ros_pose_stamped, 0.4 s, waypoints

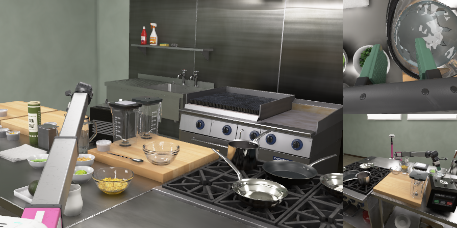R 881 -935 171, 47 0 -88, 12 -99 7, 44. Camera -754 359 655, 60 -77 -21, -79 -62 3
pose: {position: {x: 0.8805, y: -0.9349, z: 0.1712}, orientation: {x: 0.968, y: 0.069, z: 0.242, w: 0.020}}
gripper: {position: 0.0441}

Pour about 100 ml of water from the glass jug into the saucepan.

pose: {position: {x: 0.8738, y: -0.9416, z: 0.2132}, orientation: {x: 0.967, y: -0.064, z: 0.242, w: 0.041}}
